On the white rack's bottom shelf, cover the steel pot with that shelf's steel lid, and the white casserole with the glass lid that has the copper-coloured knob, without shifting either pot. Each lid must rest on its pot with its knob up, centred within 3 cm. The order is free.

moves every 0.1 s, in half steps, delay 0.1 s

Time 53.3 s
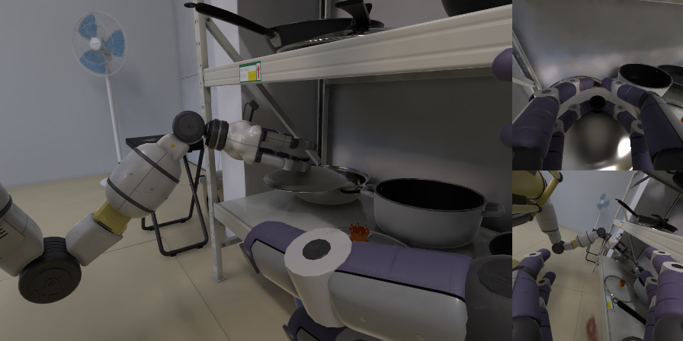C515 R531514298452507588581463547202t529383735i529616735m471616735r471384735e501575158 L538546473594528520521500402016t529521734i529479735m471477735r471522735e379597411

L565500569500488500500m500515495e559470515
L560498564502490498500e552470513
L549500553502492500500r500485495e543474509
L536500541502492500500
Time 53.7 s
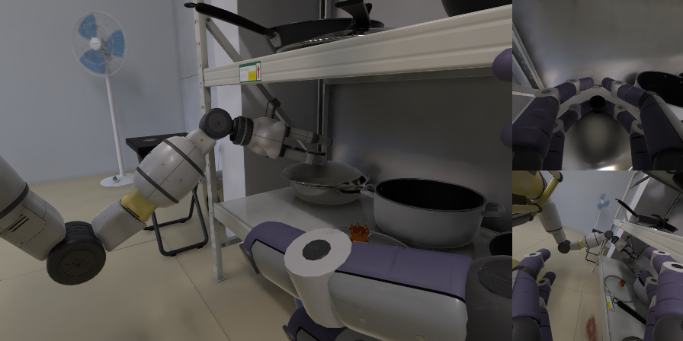C515 R531514298452507588581463547202t529383735i529616735m471616735r471384735e501575158 L553546488593528525527500404016t529521734i529479735m471477735r471522735e391590416

L527502531m500516494
L514514517
L506520509502496500500r500484494
L500522502m500517494
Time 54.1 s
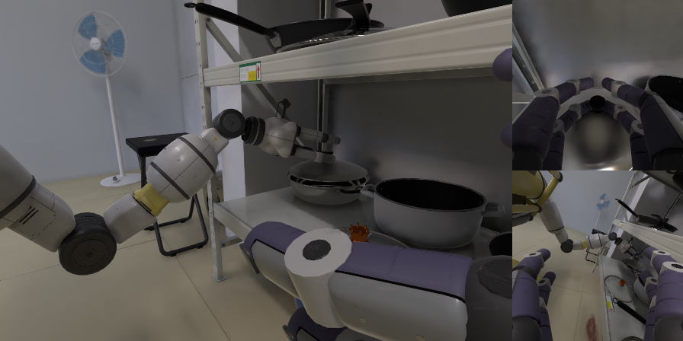C515 R531514298452507588581463547202t529383735i529616735m471616735r471384735e500575158 L559547495592528528529500404016t529521734i529479735m471478735r471523735e396586419

L500518500r500483494
L500512500
L500512500
L500508500r500482494e502504491
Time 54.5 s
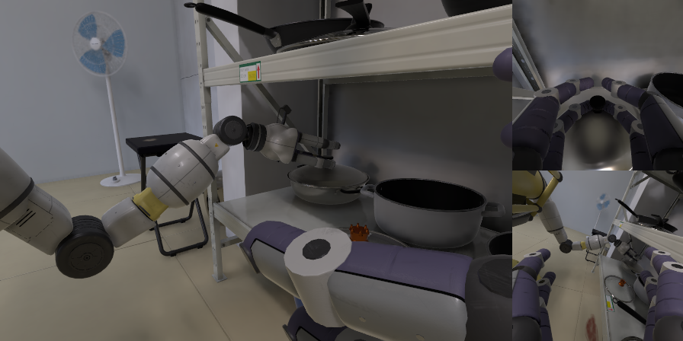C515 R531514298453507588581463547202t529383735i529616735m471616735r471384735e500575158 L559551495592527530531501405016t529521734i529479735m471478735r471523735e395587417

Lm500518493
Lr500482493
Lr500481493
Lt500506500i500494500m500512494r500487494
L500496500t500515500i500485500m500501494r500498494
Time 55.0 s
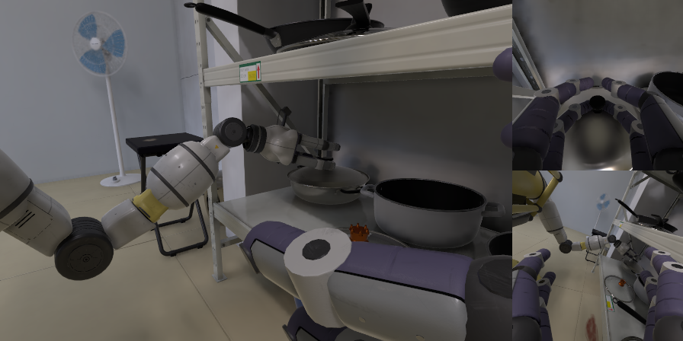C515 R531514298453507588581463546202t529383735i529616735m471616735r471384735e500575158 L559552495592527530531501405016t529521734i529479735m471478735r471522735e395588416

L500494500m500499495r500501495
L500492500m500497496r500503496
Lm500495499r500505499
Lm500494501r500506501
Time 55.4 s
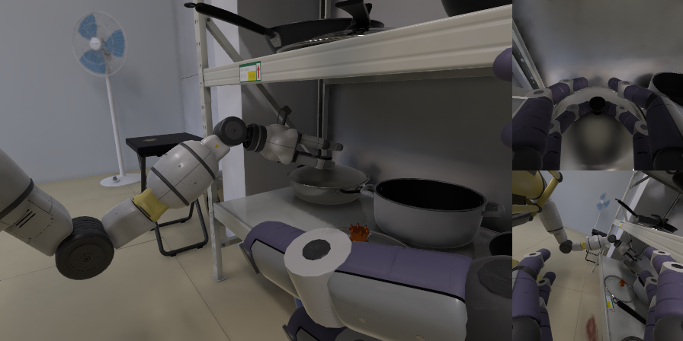C515 R531514298453507588581463546202t529383735i529616735m471616735r471384735e500575158 L559551495592527530531501405044t529535734i529465735m471475730r471525731e396588417

Lm500494502r500506502
L498498498t500506500i500494500m500488503r500512503
L484498493500498500500t500518500i500482500m500477503r500523503
L468494487t500521500i500479500m500476502r500525502
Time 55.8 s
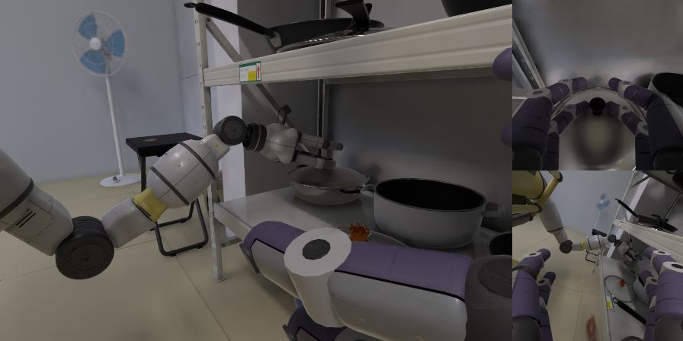C515 R531514298453507588581463547202t529383735i529616735m471616735r471384735e500575158 L559551495592527530531501405048t529537734i529463735m471467732r471533732e395588417

L447490475500498500500m500483501e470526476
L429486465500498500500e460532468
L422486454498498500500e451534466
L422488446e447534467
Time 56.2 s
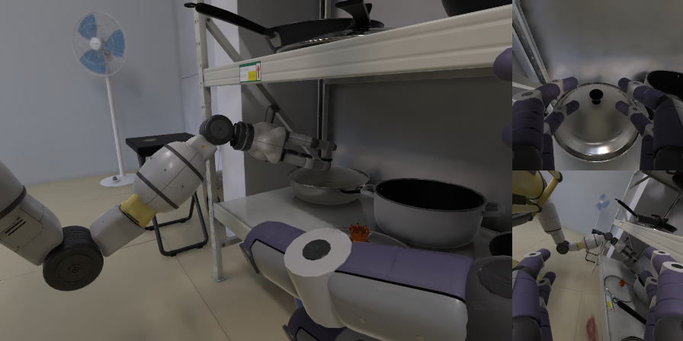C515 R531514298453507588581463546202t529383735i529616735m471616735r471384735e500575158 L548549490591527531533501405088t529557734i529443735m471443734r471557734e389593412

L437492438500504500500e452530470
L458498432500508498500e457526473
L482504420501514496500e460520478
L500508410501520496500e464516484
